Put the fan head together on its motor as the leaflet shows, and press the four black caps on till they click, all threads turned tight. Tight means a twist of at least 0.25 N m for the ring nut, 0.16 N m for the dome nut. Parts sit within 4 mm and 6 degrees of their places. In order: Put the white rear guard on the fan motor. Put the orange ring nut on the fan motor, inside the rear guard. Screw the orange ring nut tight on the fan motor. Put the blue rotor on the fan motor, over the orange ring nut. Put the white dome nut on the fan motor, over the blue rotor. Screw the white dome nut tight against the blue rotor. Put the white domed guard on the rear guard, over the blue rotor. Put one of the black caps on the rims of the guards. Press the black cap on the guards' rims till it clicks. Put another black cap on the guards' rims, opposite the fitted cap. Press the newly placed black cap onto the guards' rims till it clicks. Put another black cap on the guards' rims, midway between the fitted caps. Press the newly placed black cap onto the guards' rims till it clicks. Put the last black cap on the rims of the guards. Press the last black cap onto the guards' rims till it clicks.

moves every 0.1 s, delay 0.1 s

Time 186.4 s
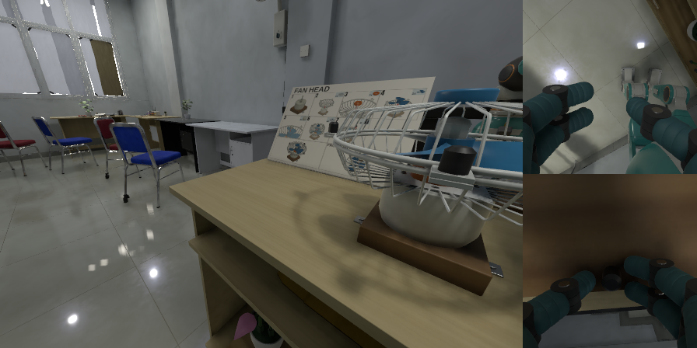C520 R636541357500600500432500573023t500480645i512519647m488519647e610463290 L427475280500600500599500512025t500522645i512479646m488479646e368439241

Rt500505500i500494500m500495500
hold
Rm500495500
Rt500505500i500494500m500494500
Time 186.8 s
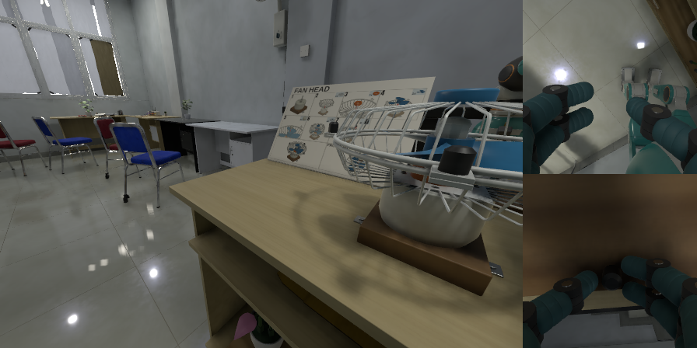C520 R636541358500600500432500573016t500483645i512516647m488516647e610463290 L427475280500600500599500512025t500522645i512479646m488479646e368439241

Rt500505500i500494500m500495500
Ri500494500m500494500
Rt500501500i500499500m500498500
Rt500505498i500496498m500496498
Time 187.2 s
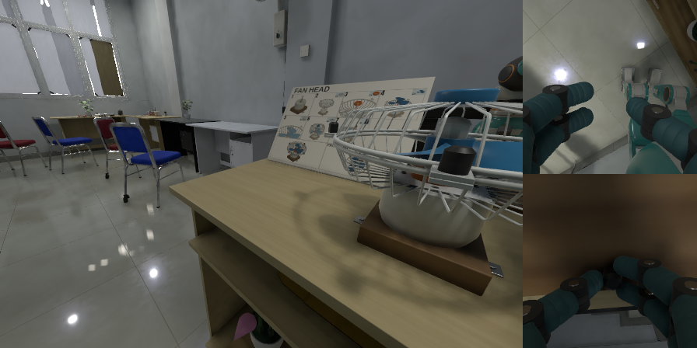C520 R636541358500600500432500573008t500487646i512511647m488512647e610463290 L427475280500600500599500512025t500522645i512479646m488479646e368439241

Rt500509496i500494497m500493497
Rt500512495i500491496m500491496
Rt500511495
Rm500491496
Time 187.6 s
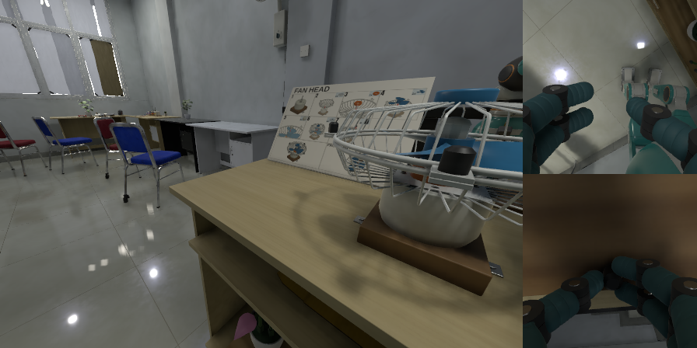C520 R636541358500600500432500573006t500488645i512510647m488511647e610463290 L427475280500600500599500512025t500522645i512479646m488479646e368439241

hold
hold
R500491500
R498480500500497500500
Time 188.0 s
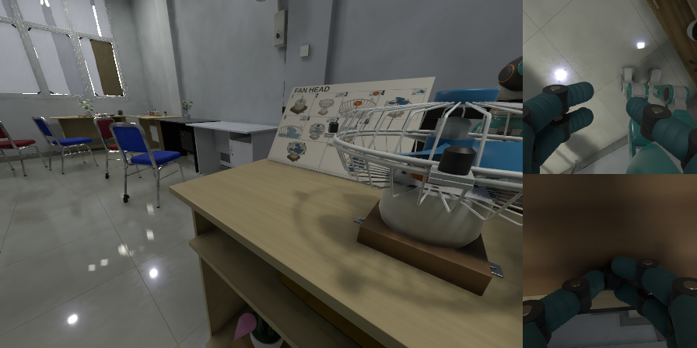C520 R636541358500600500432500573005t500488645i512510647m488511647e610463290 L427475280500600500599500512025t500522645i512479646m488479646e368439241

R489464497500481500500
R479453495500464500500
R469448492500453500500
R461451491499448500500
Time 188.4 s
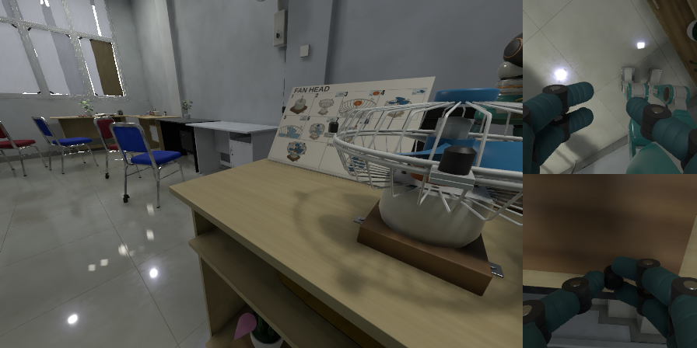C520 R632527357500600501414500552005t500488645i512510647m488511647e613453286 L427475280500600500599500512025t500522645i512479646m488479646e368439241

R457453490499447500500
R455454490499447501500e503479487
R454456489499447501500e500481491
R452457488499447500500e498484494
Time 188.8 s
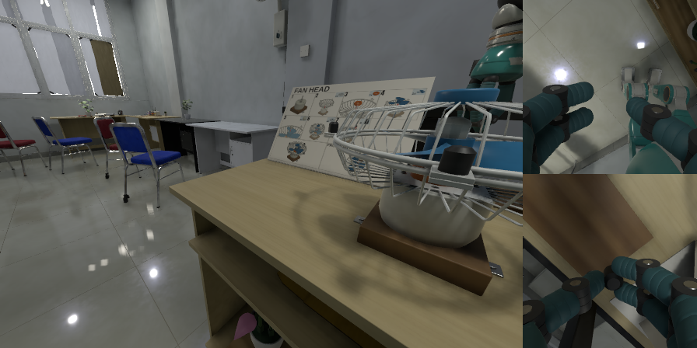C520 R614507352500600500403500476005t500488645i512510647m488511647e617442278 L427475280500600500599500512025t500522645i512479646m488479646e368439241

R451459489500448500500e496486498
R450461489499448501500e493487501
R450465488499449501500
R453473488499453500500
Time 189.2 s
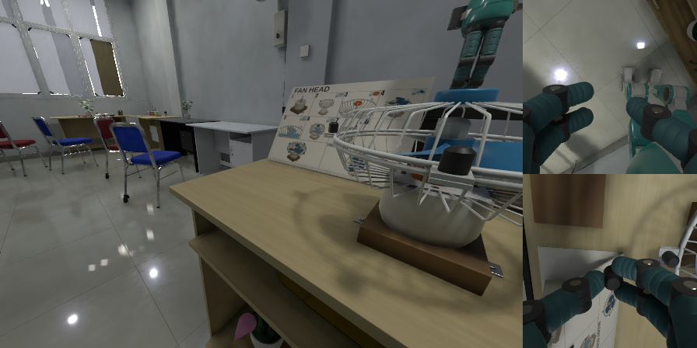C520 R593489347500600501448500415005t500488645i512510647m488511647e615436277 L427475280500600500599500512025t500522645i512479646m488479646e368439241

R468490492499467500500
R483505497499483501500
R494509499500493501500
R499504500
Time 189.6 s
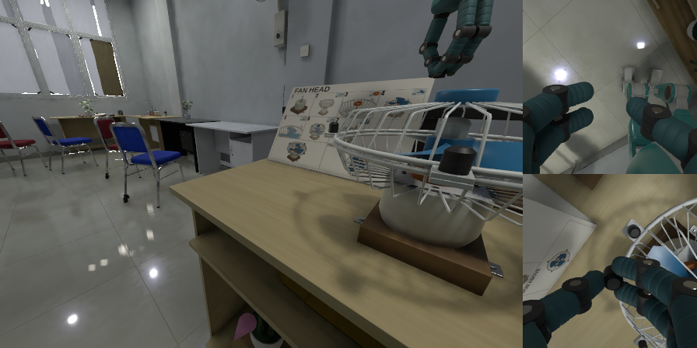C520 R578483344500600500496500400005t500488645i512510647m488511647e613434279 L427475280500600500599500512025t500522645i512479646m488479646e368439241

hold
hold
hold
B498503495
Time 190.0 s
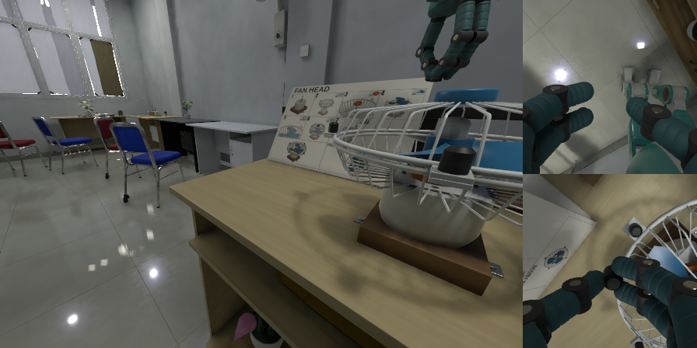C520 R578484344500600500498500400005t500488645i512510647m488511647e613434279 L427475280500600500599500512025t500522645i512479646m488479646e368439241

B494509488
B489516479
B485523471
B482528464
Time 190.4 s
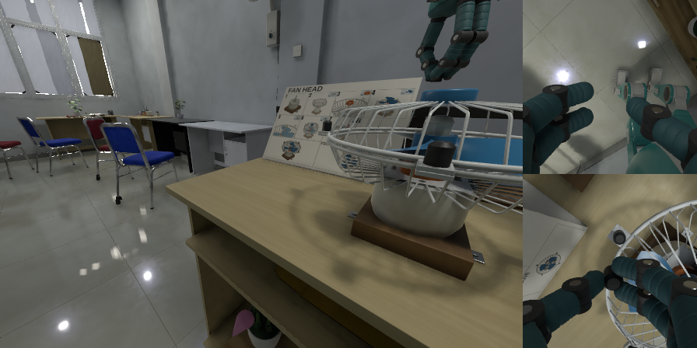C520 R578484344500600500498500400005t500488645i512510647m488511647e613434281 L427475280500600500599500512025t500522645i512479646m488479646e368439240

B480532459
B478534456
B477535454
B478536454
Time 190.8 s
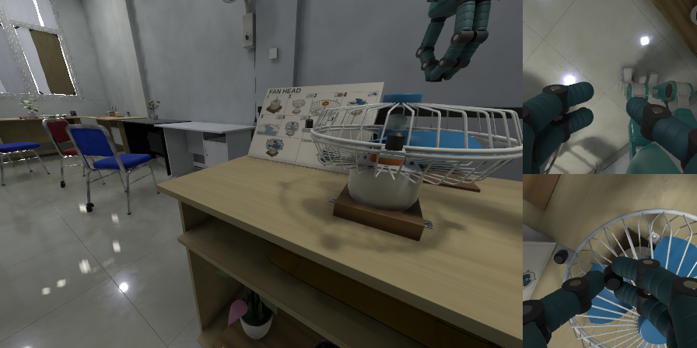C520 R578484344500600500498500400005t500488645i512510647m488511647e613434282 L427475280500600500599500512025t500522645i512479646m488479646e369439240

B479535455
B480532459
B482527464
B485522470
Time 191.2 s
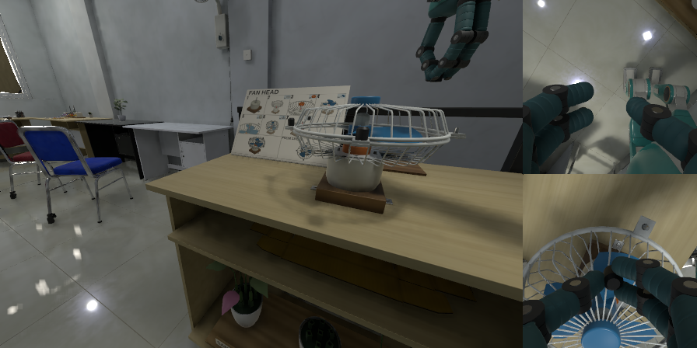C520 R578484344500600500498500400005t500488645i512510647m488511647e614434282 L427475280500600500599500512025t500522645i512479646m488479646e369439241

B489516478
B494510487
hold
R501501501499500500500
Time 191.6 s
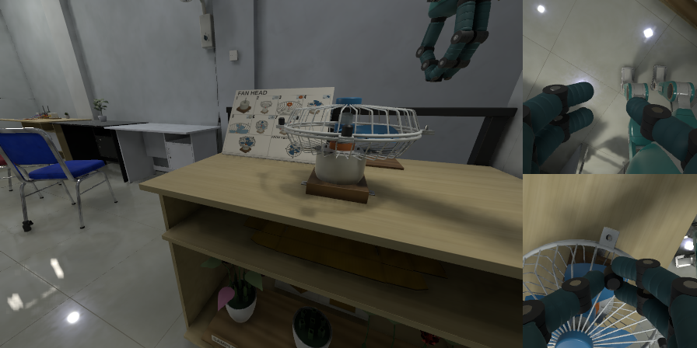C520 R578484344500600500498500400005t500488645i512510647m488511647e613434279 L427475280500600500599500512025t500522645i512479646m488479646e368439241

hold
hold
hold
hold
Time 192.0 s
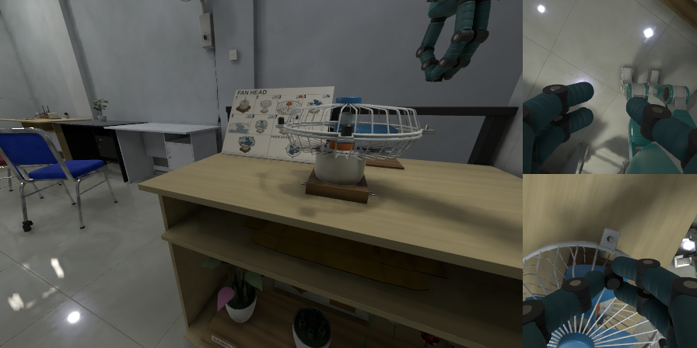C520 R578484344500600500498500400005t500488645i512510647m488511647e613434279 L427475280500600500599500512025t500522645i512479646m488479646e368439241

hold
R500502500
R499511499
R499521499
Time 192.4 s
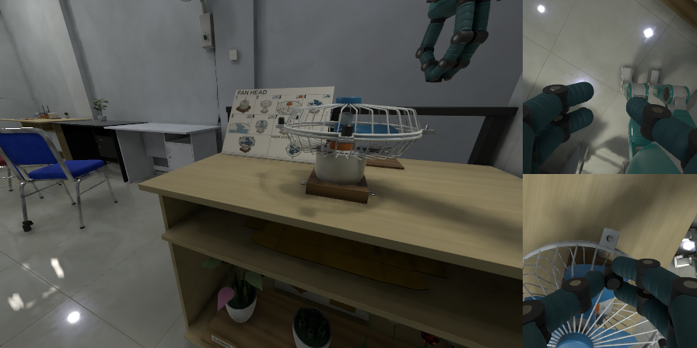C520 R578485344500600500498500400005t500488645i512510647m488511647e613434279 L427475280500600500599500512025t500522645i512479646m488479646e368439241

R500526500
R500524500
R500515500501500500500
hold
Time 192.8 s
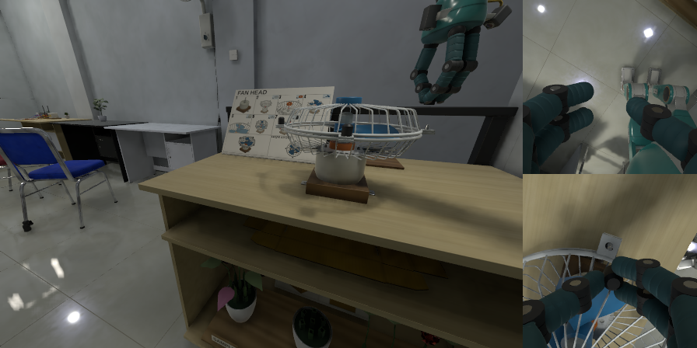C520 R578495343500600500498500400005t500488645i512510647m488511647e614437279 L427475280500600500599500512025t500522645i512479646m488479646e368439241

hold
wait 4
R500499501
hold
hold
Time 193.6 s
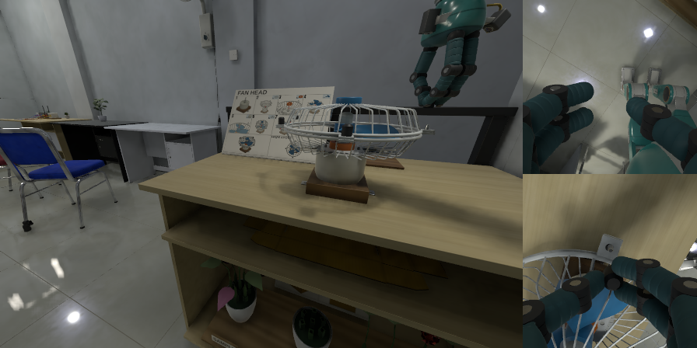C520 R578495344500600500498500400005t500488645i512510647m488511647e614438279 L427475280500600500599500512025t500522645i512479646m488479646e368439241

hold
R503503500
R505506500
R506510499
R506513499
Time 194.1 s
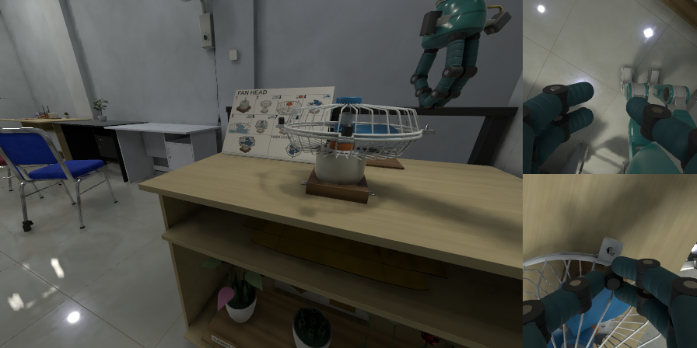C520 R579496344500600500498500400005t500488645i512510647m488511647e615438279 L427475280500600500599500512025t500522645i512479646m488479646e368439241

R504515500
R501515500
R500513500
R500510500
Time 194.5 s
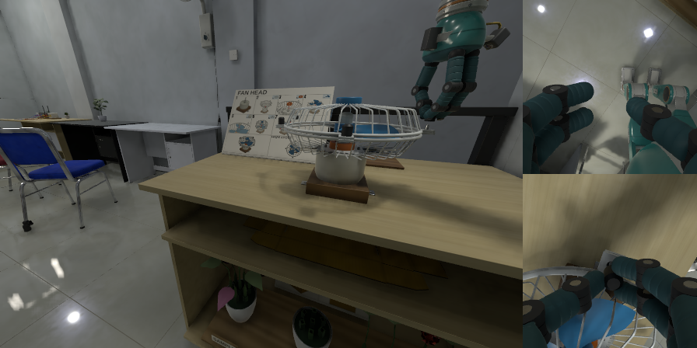C520 R580502344500600500498500400005t500488645i512510647m488511647e616440278 L427475280500600500599500512025t500522645i512479646m488479646e368439241

R500506500
R500504500
hold
hold
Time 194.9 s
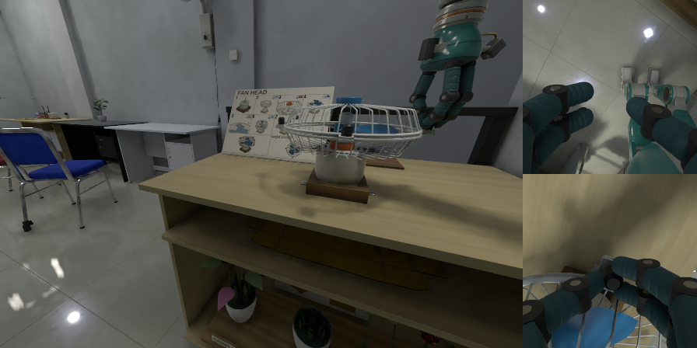C520 R580505344500600500498500400005t500488645i512510647m488510646e616441279 L427475280500600500599500512025t500522645i512479646m488479646e368439241

Rt500508497i500493497m500494498
Rt500503499i500498499m500498499
Rt500499500i500501500m500501500
Rt500498500i500502500m500502500
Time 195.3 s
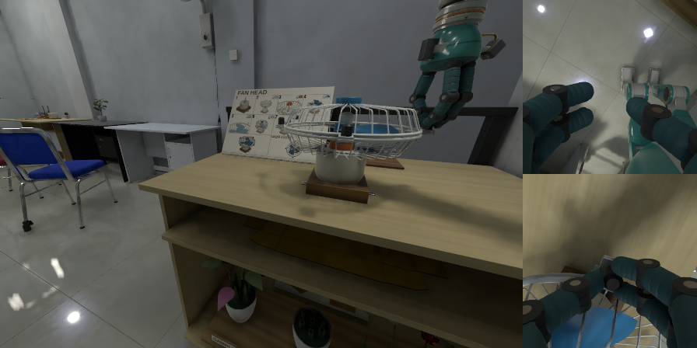C520 R580505344500600500498500400007t500487645i512510647m488511647e616441279 L427475280500600500599500512025t500522645i512479646m488479646e368439241

Rt500497500i500503500m500503500
Rt500496500i500504500m500504500
Rt500495500i500508500m500506500
Ri500506500
Rt500498500m500503500
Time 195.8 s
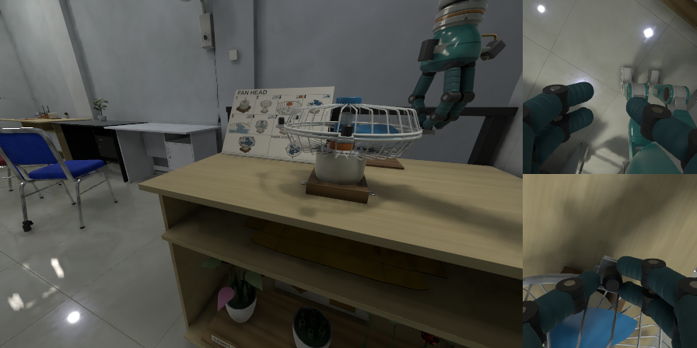C520 R580505344500600500498500400015t500483645i512515647m488515647e616441279 L427475280500600500599500512025t500522645i512479646m488479646e368439241

Ri500501500m500501500
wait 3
R500497500
R500493499
R500489498
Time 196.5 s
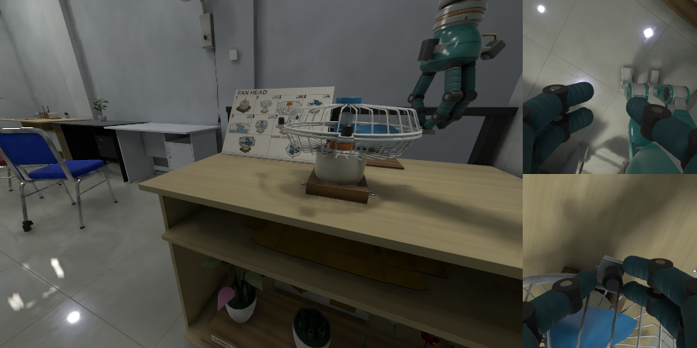C520 R580505344500600500498500400020t500481645i512518647m488518647e616441279 L427475280500600500599500512025t500522645i512479646m488479646e368439241

R500488496
R500491492
R500495488
R500499488
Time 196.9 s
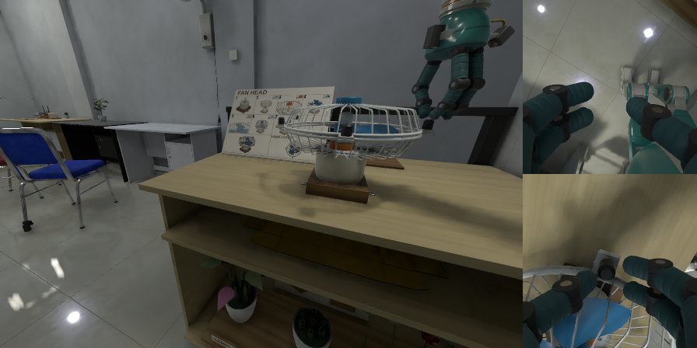C520 R580501342500600500498500400020t500481645i512518647m488518647e617440277 L427475280500600500599500512025t500522645i512479646m488479646e368439241

R500500491
hold
hold
hold
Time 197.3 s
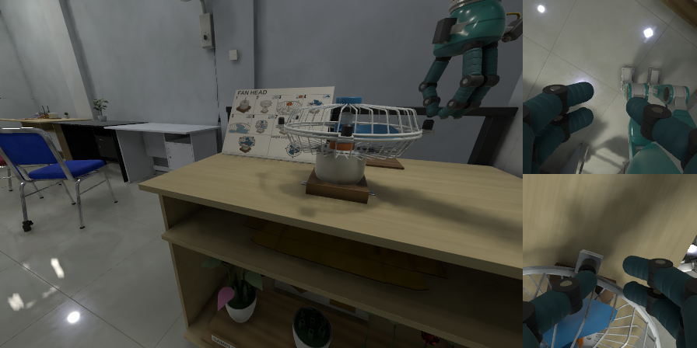C520 R580500338500600501498501400020t500481645i512518647m488518647e619440274 L427475280500600500599500512025t500522645i512479646m488479646e368439241

R500501500
R500502500
R500505500
R500507500
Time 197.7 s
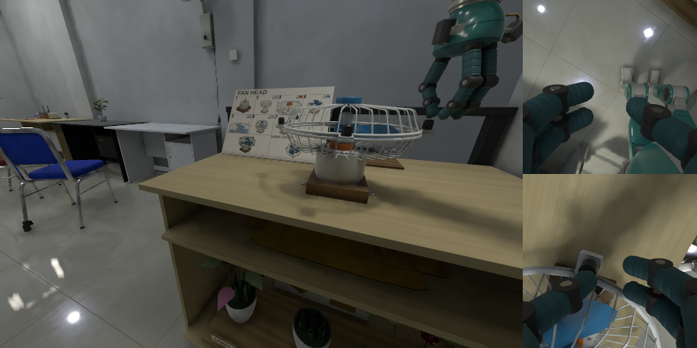C520 R580501338500600500498500400020t500481645i512518647m488518647e619440274 L427475280500600500599500512025t500522645i512479646m488479646e368439241

R501508500e499498500
R501512499
R502515498
R502517497t500497502
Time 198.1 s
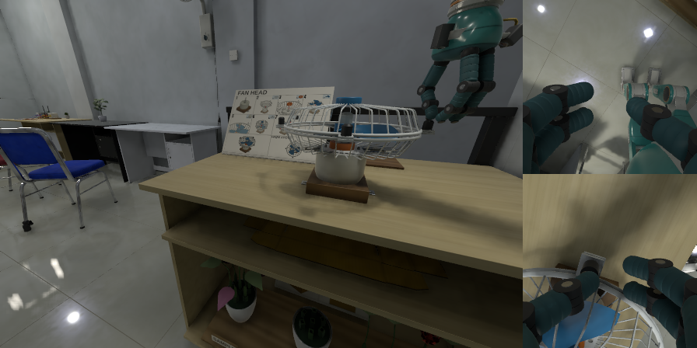C520 R580502339500600502498502400018t500483644i512518647m488518647e619439274 L427475280500600500599500512025t500522645i512479646m488479646e368439241

R502519496t500496503
R502520496t500495504
Rt500494504
R503520496t500493505
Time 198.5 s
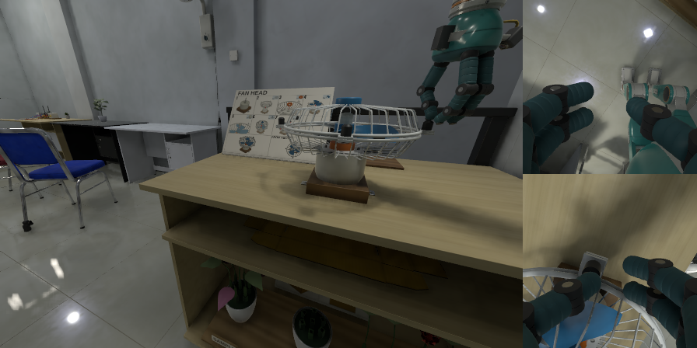C520 R580502339500600505498505400017t500484643i512518647m488518647e620439274 L427475280500600500599500512025t500522645i512479646m488479646e368439242

Rt500492505
Rt500491506
R503519496
R502513496t500490506
R501506498t500495504i500498500m500498500
R501501504t500499501
R500498511t500502499i500497499m500497499
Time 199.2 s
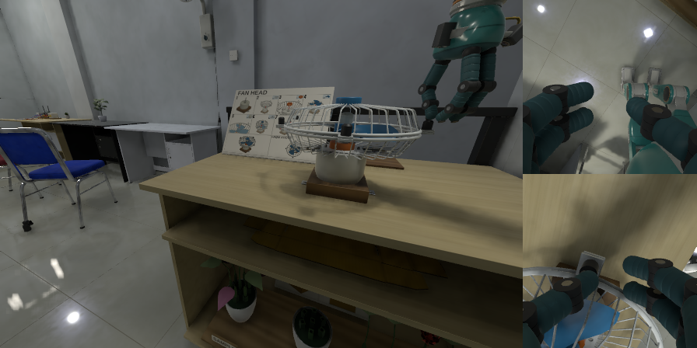C520 R580501339500600503498503400019t500482646i512518647m488518647e619439274 L427475280500600500599500512025t500522645i512479646m488479646e368439241

R500500514t500499500i500499500m500499500
R500505513
R500510508
R500512503
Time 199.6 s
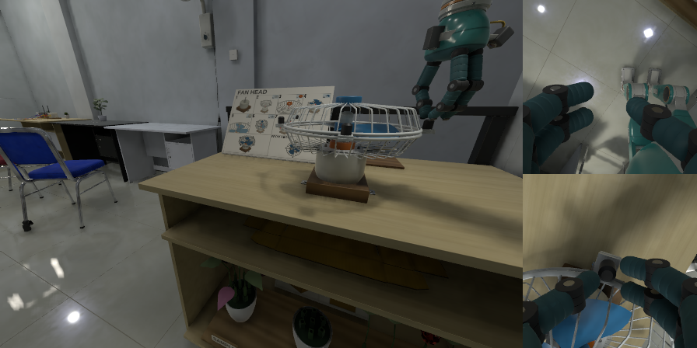C520 R580502343500600500498500400016t500483645i512516646m488516646e616439278 L427475280500600500599500512025t500522645i512479646m488479646e368438241

R500508500
R500503500
hold
Rt500504500i500496500m500496500
Rt500505500i500495500m500495500
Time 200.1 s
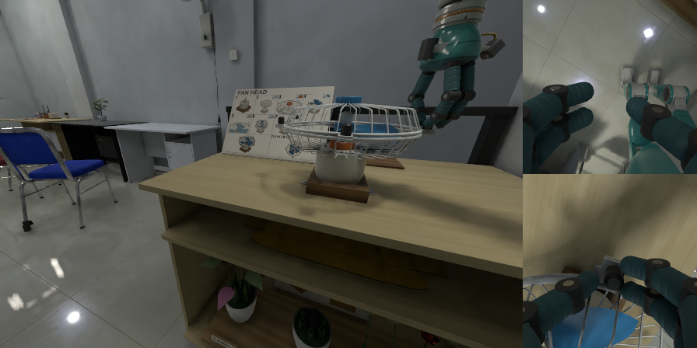C520 R580505344500600500498500400016t500483646i512516647m488516647e616440279 L427475280500600500599500512025t500522645i512479646m488479646e368438241

Rt500505500i500495500m500495500
Rt500505500i500495500m500499500
Rt500501500i500495500
Rt500502499i500498499m500497499
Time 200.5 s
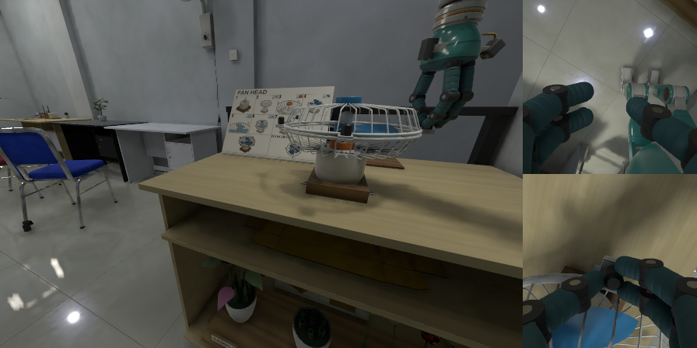C520 R580505344500600500498500400008t500487646i512512647m488514647e616440279 L427475280500600500599500512025t500522645i512479646m488479646e368439241

hold
R500499500
R500498500
R500497500
R500496500
hold
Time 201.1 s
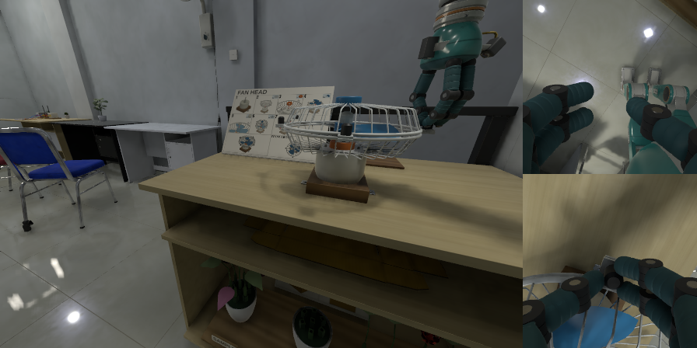C520 R580504344500600500498500400008t500487646i512512647m488513647e616440279 L427475280500600500599500512025t500522645i512479646m488479646e368438241

hold
hold
R500491500m500498499
R501481500t500501500i500499500m500499500
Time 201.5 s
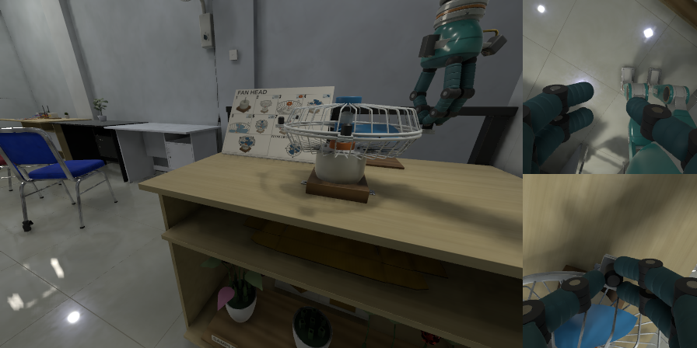C520 R580504344500600500498500400007t500488646i512511646m488512647e616440279 L427475280500600500599500512025t500522645i512479646m488479646e368438241

R506466501t500497500i500503500m500503500
R513454502t500488500i500511500m500512500
R525453503t500483500i500517500m500516500e499488495
R533461504e500490495
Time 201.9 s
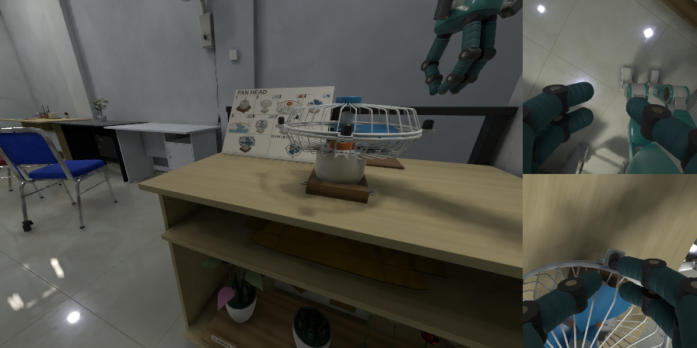C520 R584487345500600501498501400018t500482645i512516646m488517646e615437277 L427475280500600500599500512025t500522645i512479646m488479646e368439241

R529471504
R519482502
R509492501
hold
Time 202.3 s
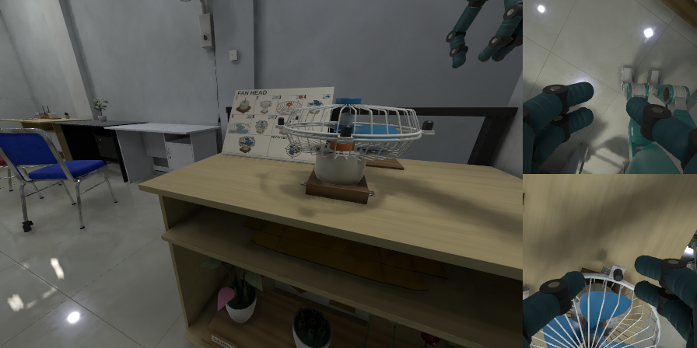C520 R595477345499600500498500400039t500471645i512528646m488527647e615435276 L427475280500600500599500512025t500522645i512479646m488479646e368439241

hold
hold
hold
hold
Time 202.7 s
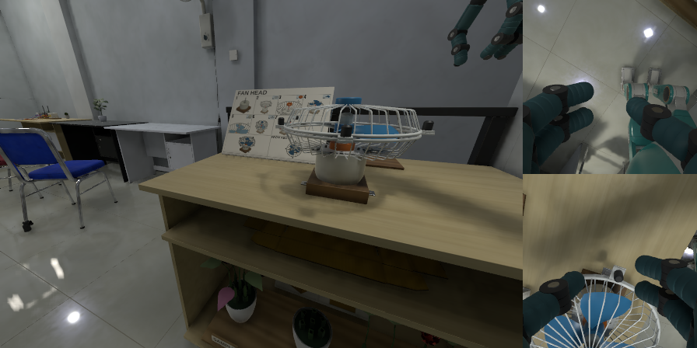C520 R595477346500600500498500400040t500471645i512528646m488528647e615435276 L427475280500600500599500512025t500522645i512479646m488479646e368439241

hold
hold
hold
hold
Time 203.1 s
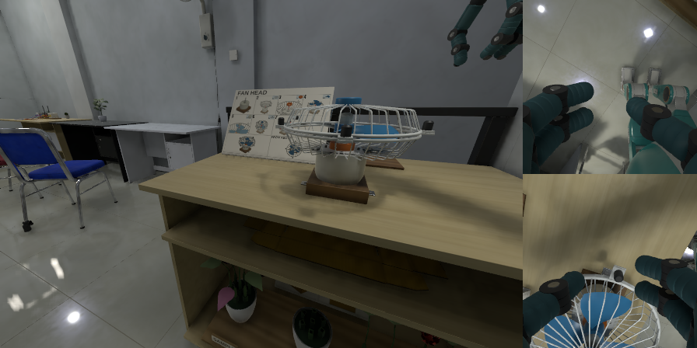C520 R595477346500600500498500400040t500471645i512528646m488528647e615435276 L427475280500600500599500512025t500522645i512479646m488479646e368439241

done
